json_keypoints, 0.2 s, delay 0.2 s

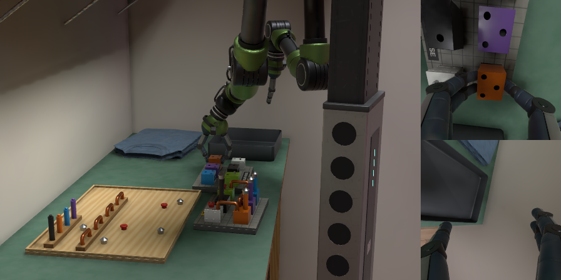R 320 -512 1094, 48 -57 -67, 43 -51 74, 126, tips 0 -75 146, 12 74 147, -12 74 147. L 386 -203 877, -2 0 -100, 97 26 -2, 35, tips 0 26 145, 12 -26 146, -12 -26 146. Base. Camera -454 1718 1481, 39 -88 -25, -91 -41 0
{"right": {"points": [262.1, -444.4, 1174.6, 288.3, -474.9, 1040.0, 351.1, -549.9, 1148.5], "thumb": [0.0, -74.9, 145.6], "index": [11.5, 73.7, 146.7], "middle": [-11.5, 73.7, 146.7]}, "left": {"points": [387.4, -203.0, 997.0, 412.0, -196.2, 876.6, 359.1, -210.1, 877.4], "thumb": [0.0, 25.8, 145.5], "index": [11.5, -26.0, 146.0], "middle": [-11.5, -26.0, 146.2]}, "base": [0.0, 0.0, 0.000]}

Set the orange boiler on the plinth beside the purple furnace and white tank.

{"right": {"points": [262.1, -444.3, 1174.7, 288.3, -474.8, 1040.1, 351.2, -549.8, 1148.5], "thumb": [0.0, -74.8, 145.6], "index": [11.5, 73.6, 146.8], "middle": [-11.5, 73.6, 146.8]}, "left": {"points": [387.2, -202.9, 988.5, 404.7, -198.0, 868.2, 366.2, -208.1, 868.8], "thumb": [0.0, 11.7, 141.8], "index": [11.5, -14.0, 142.6], "middle": [-11.5, -13.1, 142.6]}}
